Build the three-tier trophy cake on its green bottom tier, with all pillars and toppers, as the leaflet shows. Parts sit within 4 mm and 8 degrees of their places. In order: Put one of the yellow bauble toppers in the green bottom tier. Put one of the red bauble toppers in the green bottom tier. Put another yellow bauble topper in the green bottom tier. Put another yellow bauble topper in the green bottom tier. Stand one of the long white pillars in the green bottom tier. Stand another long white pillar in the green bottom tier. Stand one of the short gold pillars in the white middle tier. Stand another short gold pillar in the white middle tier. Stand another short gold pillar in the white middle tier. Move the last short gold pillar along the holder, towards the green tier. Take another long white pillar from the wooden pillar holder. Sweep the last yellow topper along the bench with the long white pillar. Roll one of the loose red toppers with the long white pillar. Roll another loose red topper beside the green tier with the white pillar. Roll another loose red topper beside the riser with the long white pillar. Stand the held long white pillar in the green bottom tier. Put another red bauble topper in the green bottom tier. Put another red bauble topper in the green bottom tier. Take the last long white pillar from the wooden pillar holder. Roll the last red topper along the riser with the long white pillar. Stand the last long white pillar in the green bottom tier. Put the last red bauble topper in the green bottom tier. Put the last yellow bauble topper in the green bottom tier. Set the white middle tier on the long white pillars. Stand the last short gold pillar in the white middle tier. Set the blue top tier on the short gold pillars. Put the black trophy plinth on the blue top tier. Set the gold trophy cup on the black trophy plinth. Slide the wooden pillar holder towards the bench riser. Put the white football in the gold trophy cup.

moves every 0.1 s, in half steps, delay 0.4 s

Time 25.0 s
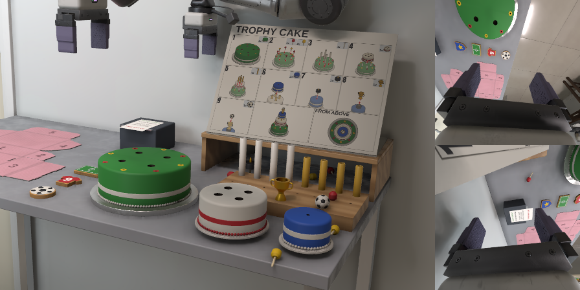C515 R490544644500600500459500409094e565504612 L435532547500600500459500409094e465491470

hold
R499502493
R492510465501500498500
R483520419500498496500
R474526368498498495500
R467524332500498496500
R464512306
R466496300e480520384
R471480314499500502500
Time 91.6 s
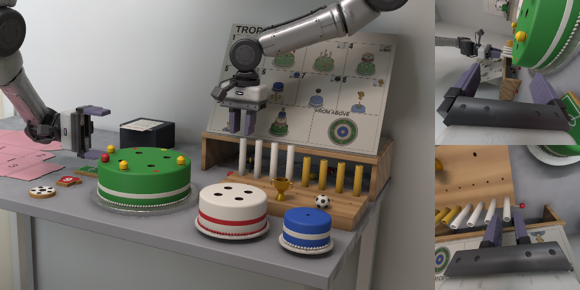C515 R518580580500600501410500543024e590496573 L438586586592500461500600500094e387523552

hold
hold
R500522500
R501542498
R498546499
R500536500
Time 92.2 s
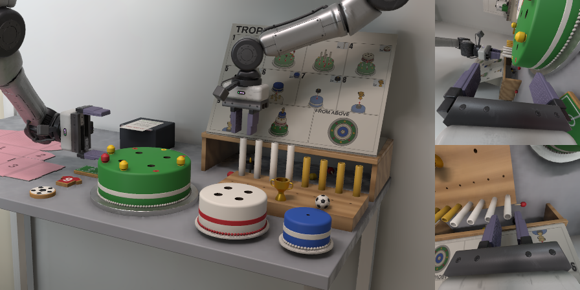C515 R519580581500600500410500543027e591495574 L438586586592500461500600500094e387523552

R502520501
R500506500
hold
R500500500500500500495
hold
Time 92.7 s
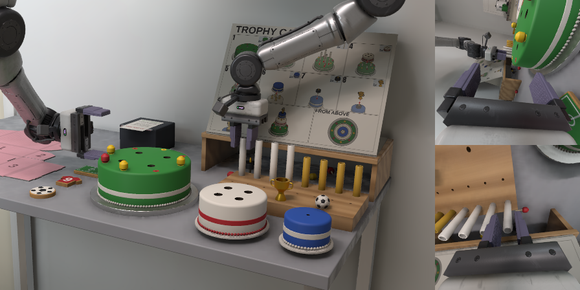C515 R519589581500600500410500543027e587499573 L438586586592500461500600500094e387523552

hold
hold
R500498500500500500495
hold
R500500500500500500495
hold
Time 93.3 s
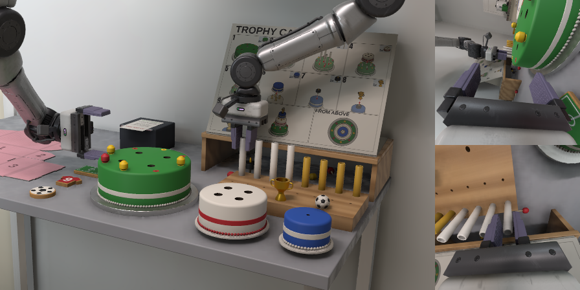C515 R519590581500600500410500543022e587499573 L438586586592500461500600500094e387523552

R500500500500500500495
hold
R500500500500500500495
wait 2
R500474500
R498446499
R488428497e519482502
R471420495e507492499
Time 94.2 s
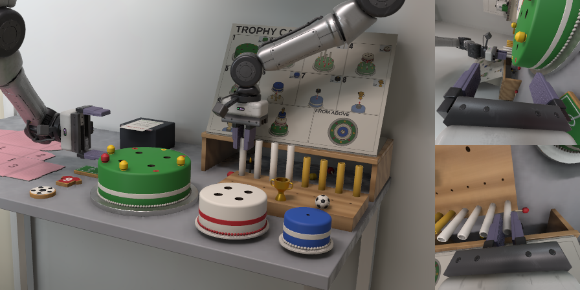C515 R519589581500600500410500543015e587499573 L438586586592500461500600500094e387523552

R449416491e490508489
R428420488e466528477
R408444485e436552467
R389470483e410568462
R379490480e391572464
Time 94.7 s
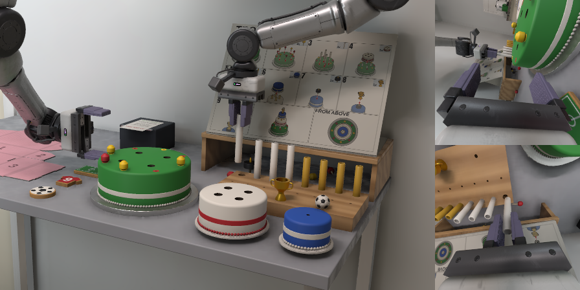C515 R515573580500600500409500542015e590496573 L438586586592500461500600500094e387523552

R377498479e382566469
R375500479e379556471
R379500480e381546477
R395502483e397532484
R416504487e418522490
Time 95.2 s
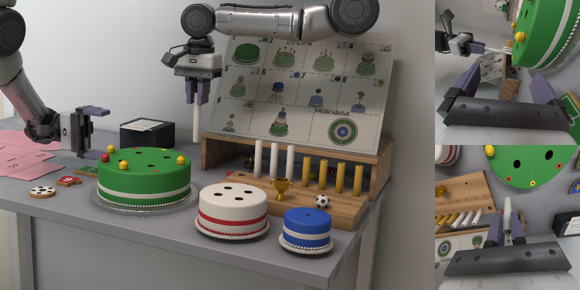C515 R488563576500600500410500543015e572509565 L438586586592500461500600500094e387523552

R448516493
R476524495
R494518499
hold
hold
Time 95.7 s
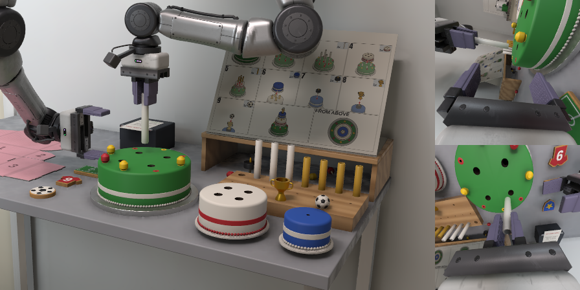C515 R461564571500600500410500543015e543520559 L438586586592500461500600500094e387523552

R500500500
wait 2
R500510500
R500518500
R502518501
R502514501
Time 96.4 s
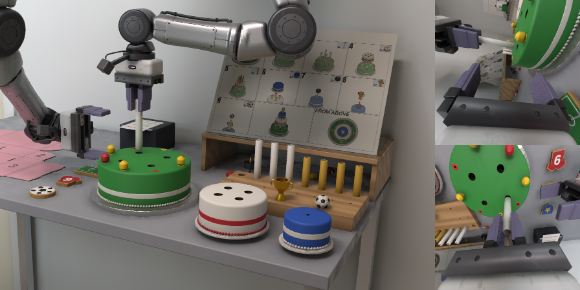C515 R459567571500600500410500543015e540521559 L438586586592500461500600500094e387523552

R500510500
hold
hold
hold
hold
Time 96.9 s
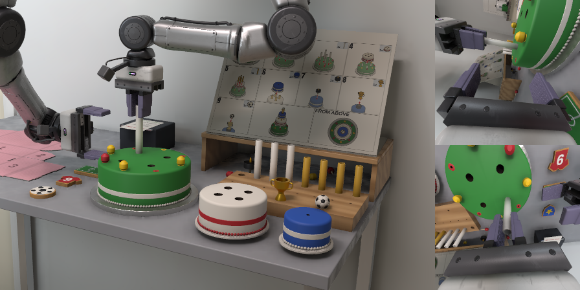C515 R459571571500600500410500543015e540521559 L438586586592500461500600500094e387523552

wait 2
R500522500
R500546500
R499562502e496504514
R499564502e493504514
R502552501e493504510
R500536500500500500510e495502506
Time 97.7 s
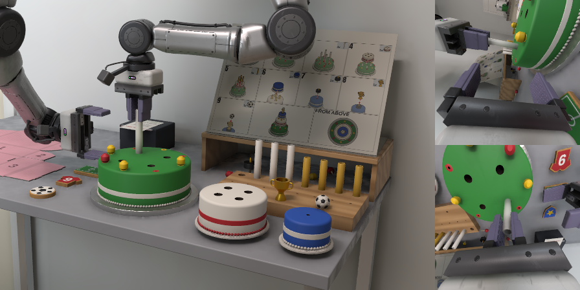C515 R459574571500600500410500543015e540521560 L438586586592500461500600500094e387523552

R500520500
hold
hold
hold
hold
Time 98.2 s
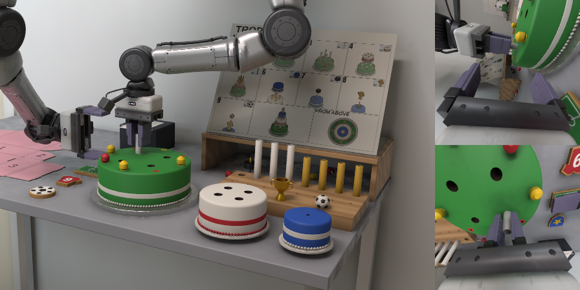C515 R459587571500600500410500543015e538522562 L438586586592500461500600500094e387523552

hold
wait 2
R500476500
R504456500
R519458502
R540474504
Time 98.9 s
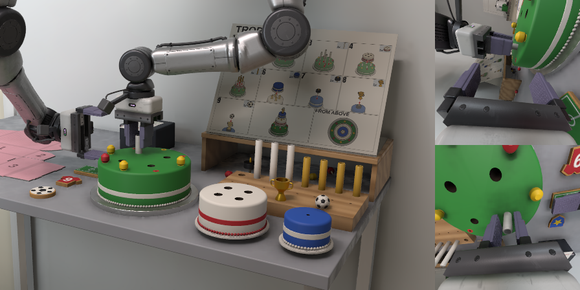C515 R459588571500600500410500543025e538522562 L438586586592500461500600500094e387523552

R568488506e566486505
R590496507e587478512
R608500509e601466515
R617500509e608456516
R622502509e609448518
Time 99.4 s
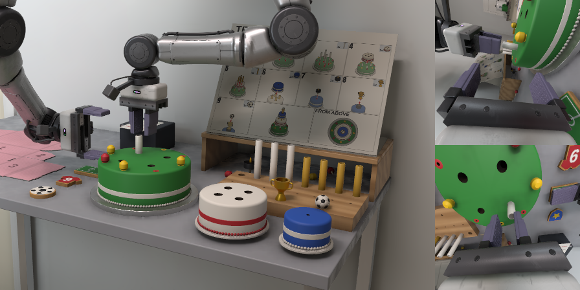C515 R463580571500600500410500543025e543520561 L438586586592500461500600500094e387523552

R622502509e607442522
R619500510e600436527
R617500509e594430531
R611504508e581432530
R600506508e567438527
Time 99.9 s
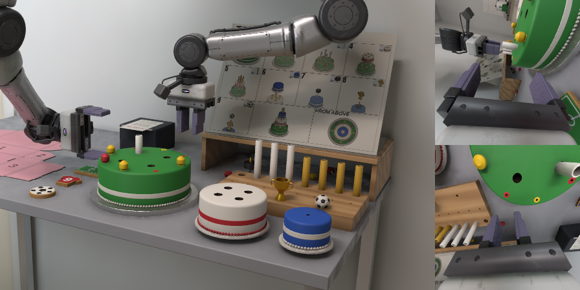C515 R491579574500600500409500543025e569511565 L438586586592500461500600500094e387523552

R574504506e547452522
R547504504
R520504500
R504502500
hold
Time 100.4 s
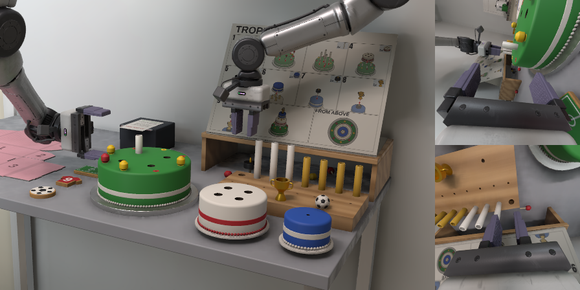C515 R522580576500600500410500543025e592493573 L438586586592500461500600500094e387523552

hold
hold
hold
hold
hold
R500520500
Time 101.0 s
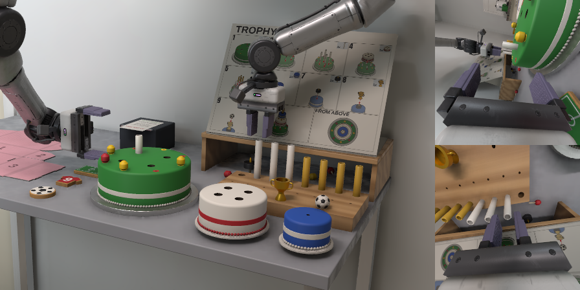C515 R528580577500600500410500543025e596489575 L438586586592500461500600500094e387523552

R500542500
R500546500
R500534500
R502518501
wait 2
R498500499501500503495
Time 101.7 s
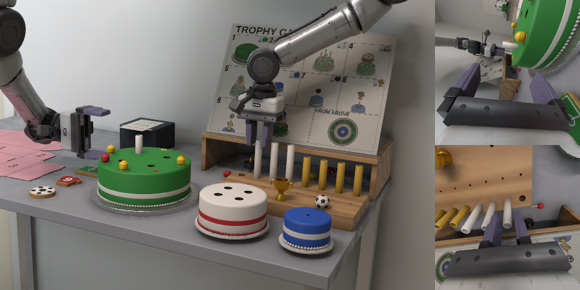C515 R528587577500600500410500543025e593492574 L438586586592500461500600500094e387523552

hold
R500500500500500500500
hold
hold
R500500500500500500495
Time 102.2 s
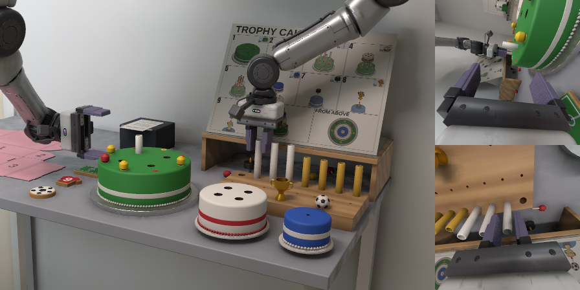C515 R528589577500600500410500543025e592493573 L438586586592500461500600500094e387523552

hold
R500500500500500500495
hold
R500500500500500500495
hold
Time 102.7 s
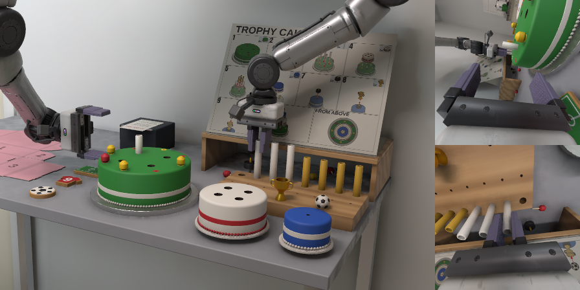C515 R528589577500600500410500543016e592493573 L438586586592500461500600500094e387523552

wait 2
R500476500
R498448499
R491428496e523474508
R481418489
R467406482
R452402475
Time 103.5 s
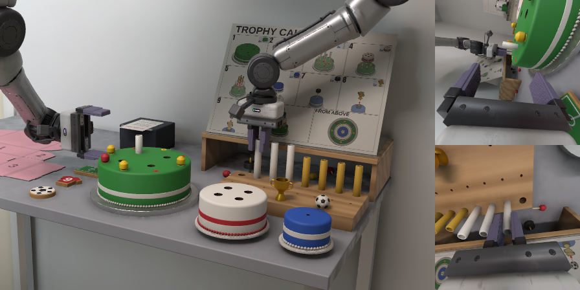C515 R528588577500600500410500543015e593492573 L438586586592500461500600500094e387523552

R432418466e474524461
R411440458e447548444
R397468451e422564432
R392488447e405566429
R391498446e399562432
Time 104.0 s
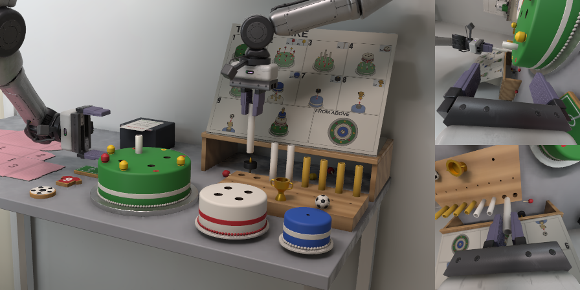C515 R521565573500600500409500542015e597488572 L438586586592500461500600500094e387523552

R392500447e397552438
R392506447e395542446
R398512449e400534455
R415526460e415526469
R436540467e435520483
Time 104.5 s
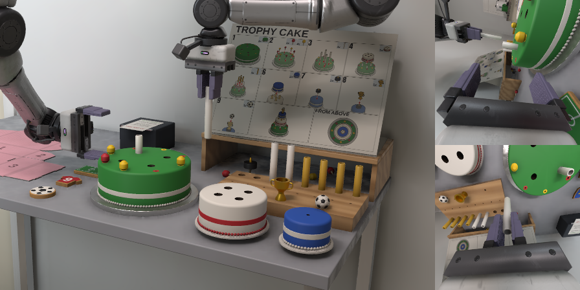C515 R495557560500600500410500543015e576503555 L438586586592500461500600500094e387523552

R462542482e461512495
R484534492e481506502
R496520498
hold
hold
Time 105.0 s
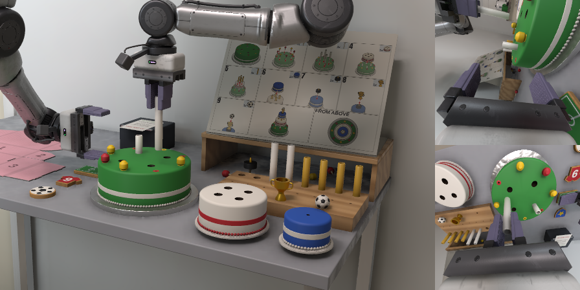C515 R471562548500600500410500543015e552511544 L438586586592500461500600500094e387523552

hold
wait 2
R500506500
R500512500
R500514500503500499500
R500514500
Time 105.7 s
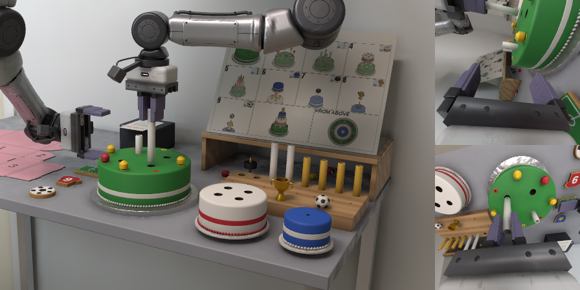C515 R469567547500600500410500543015e550512544 L438586586592500461500600500094e387523552

R500512500
R500510500
hold
hold
hold
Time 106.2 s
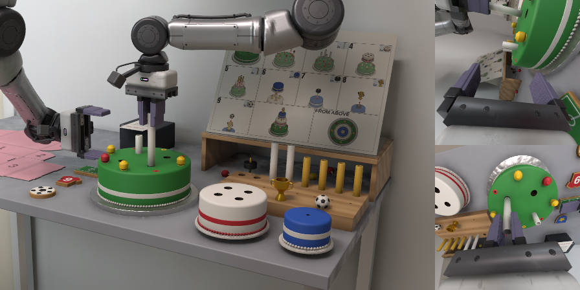C515 R469570547500600501409500543015e550512545 L438586586592500461500600500094e387523552

R500522500
R500546500
R500562500e491512518
R500564500
R500554500
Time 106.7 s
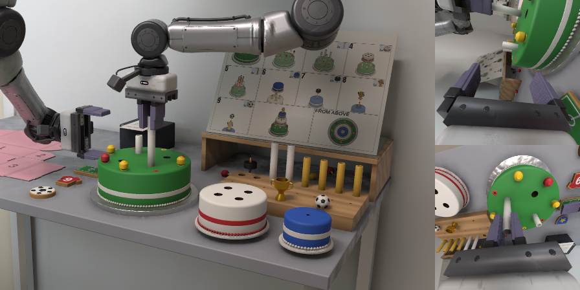C515 R469571547500600501410500543015e549512545 L438586586592500461500600500094e387523552

R500536500500500500510
R500518500
hold
hold
hold
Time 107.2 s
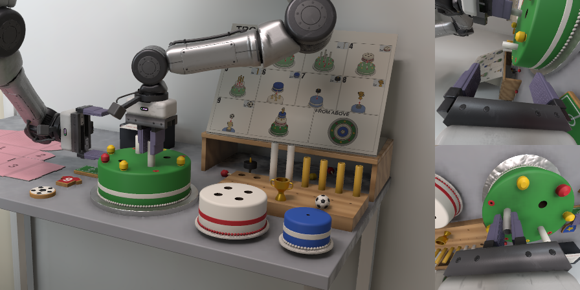C515 R469585547500600502409500542015e547515548 L438586586592500461500600500094e387523552

hold
hold
hold
hold
hold
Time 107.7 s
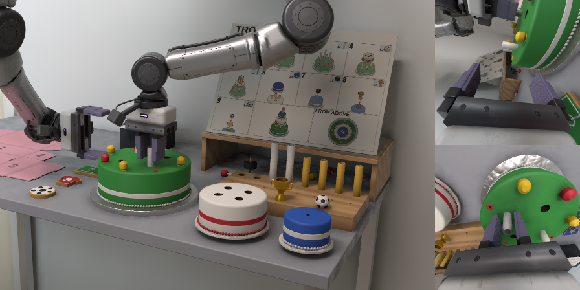C515 R469588547500600502409500543025e546515548 L438586586592500461500600500094e387523552

hold
hold
hold
R502476501
R504454500
R521458499
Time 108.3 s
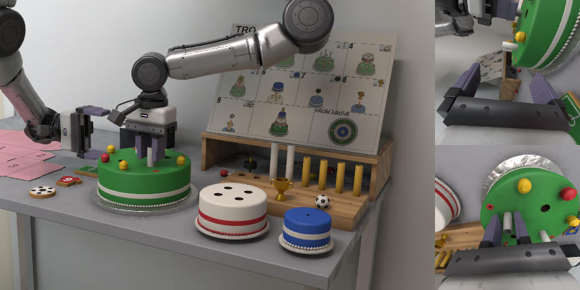C515 R469588547500600502409500543025e546515548 L438586586592500461500600500094e387523552

R541474502e546488506
R573488504498500499500e570480515
R598496504e588468520
R615500504e602458524
R622502505e605450530
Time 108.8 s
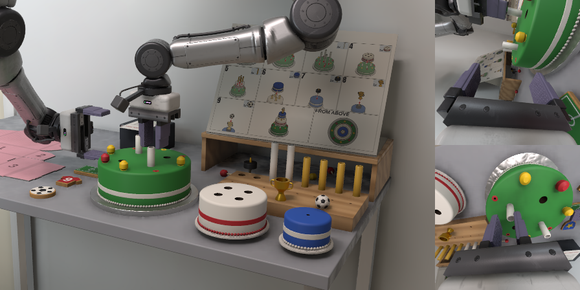C515 R472580547500600502409500543025e549513546 L438586586592500461500600500094e387523552

R626502504e604442534
R626500504e597436537
R624500504e589434540
R624500504e581432543
R624500504e574430544
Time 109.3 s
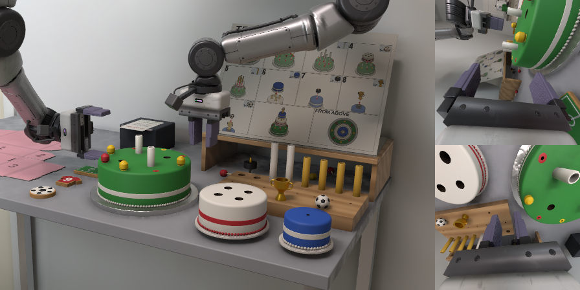C515 R500579549500600501409500542025e573504552 L438586586592500461500600500094e387523552

R625500506e566428547
R628502505e557430547
R627504503
R624508504499500502500
R623514503
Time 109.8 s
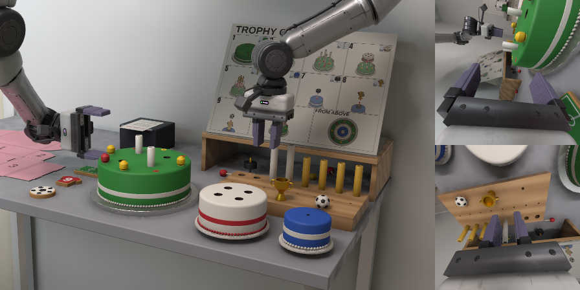C515 R533579550500600501410500543025e596487563 L438586586592500461500600500094e387523552

R615522506
R602526504
R574524502498500499500e505492509
R548518501e501498507
R520508500
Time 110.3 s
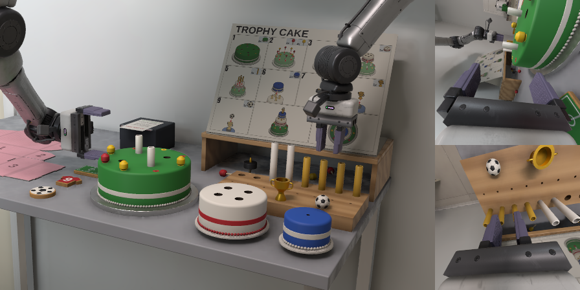C515 R566581551499600500409499543025e607470574 L438586586592500461500600500094e387523552

R505502498
hold
hold
hold
hold
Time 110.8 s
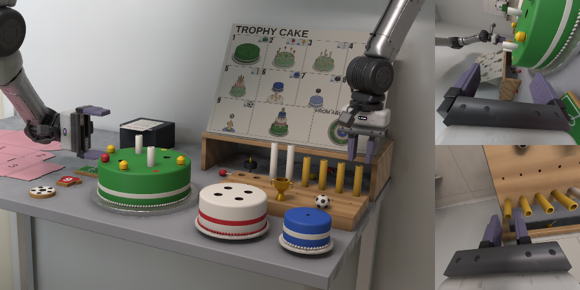C515 R581586552500600499409500542025e609467576 L438586586592500461500600500094e387523552

R499522502
R499542502
R497546501
R500536500
R502520501501500498500
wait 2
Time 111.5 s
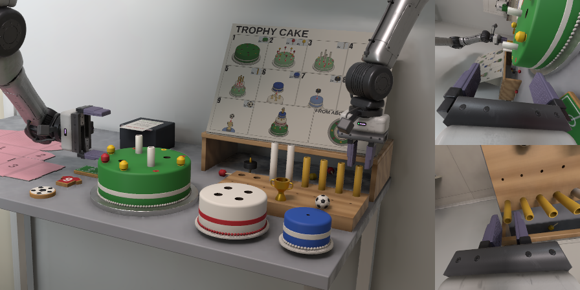C515 R581590552500600500409500543025e607470574 L438586586592500461500600500094e387523552

R500500500500500500495
hold
hold
R500500500500500500495
hold
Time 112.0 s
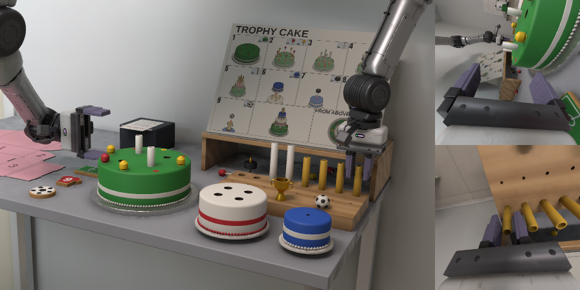C515 R581595552500600500410500543025e605474572 L438586586592500461500600500094e387523552

R500500500500500500495
hold
R500500500500500500495
hold
hold
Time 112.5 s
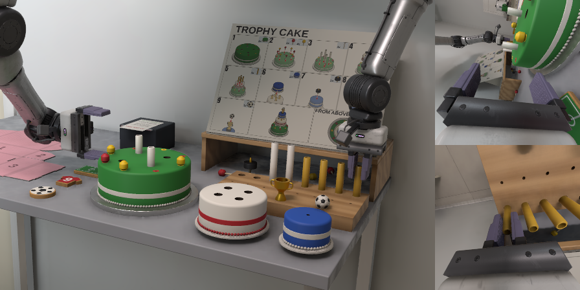C515 R581595552500600500409500543016e605474572 L438586586592500461500600500094e387523552

R500472500
R498446499
R489434495e524456525
R472434489e518464522
R446430479
R425428471
R406450464
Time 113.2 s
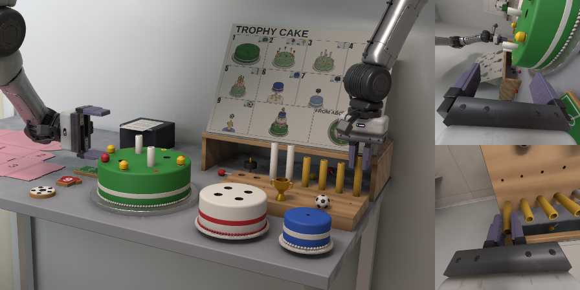C515 R580588552501600500409501543016e607470574 L438586586592500461500600500094e387523552

R391474459
R382492455500500500504e466552435
R381498457e457560431
R382502460e448562427
R381502457e440560425
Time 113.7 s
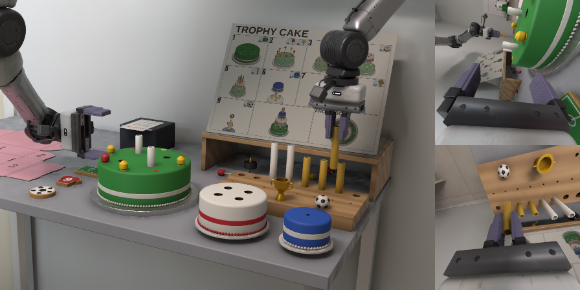C515 R562572545501600500409501543015e610464574 L438586586592500461500600500094e387523552

R382500455e433556426
R385500457499500502500e428552428
R400502464e432544439
R421506471e442534455
R451516481e457526475
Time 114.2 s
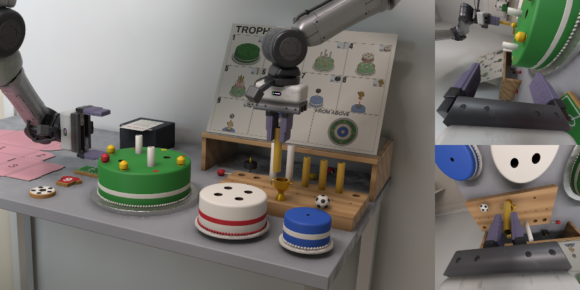C515 R531572533501600500409501543015e598479555 L438586586592500461500600500094e387523552

R476524491e474520490
R495518497
hold
R502500501
hold
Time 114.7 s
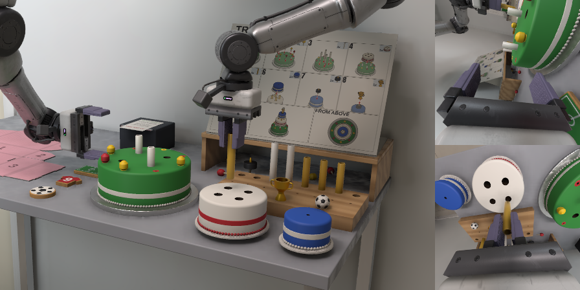C515 R510574525500600500409500542015e582490541 L438586586592500461500600500094e387523552

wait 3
R500508500502500501500
R498516499
R498518499
R500516500
hold
